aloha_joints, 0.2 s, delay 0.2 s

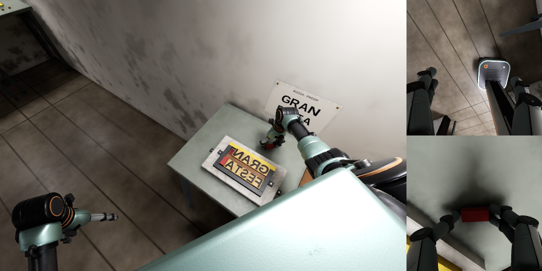R joints 15 36 53 37 -74 79, 435 -554 886, 0 0 -100, -19 -98 0, 52, tips 0 -35 146, 12 34 146, -12 34 147. L joints -8 12 118 13 -109 96, 363 279 1002, 0 0 -100, 0 -100 0, 126, tips 0 75 145, 12 -74 147, -12 -74 147. Torso joints 924. Base. Camera 119 -31 1676, 53 -24 -81, -41 -91 0
[-0.143, 0.214, 2.063, 0.223, -1.909, 1.676, 1.00, 0.000, 0.075, 0.145, 0.012, -0.074, 0.147, -0.012, -0.074, 0.147, 0.255, 0.631, 0.921, 0.638, -1.297, 1.378, 0.41, 0.000, -0.035, 0.146, 0.012, 0.034, 0.146, -0.012, 0.034, 0.147, 0.924, 0.000, 0.000, 0.000]

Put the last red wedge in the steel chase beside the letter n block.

[-0.144, 0.214, 2.063, 0.223, -1.909, 1.676, 1.00, 0.000, 0.075, 0.145, 0.012, -0.074, 0.147, -0.012, -0.074, 0.147, 0.251, 0.632, 0.924, 0.640, -1.297, 1.379, 0.24, 0.000, -0.026, 0.144, 0.012, 0.028, 0.145, -0.012, 0.027, 0.146, 0.924, 0.000, 0.000, 0.000]
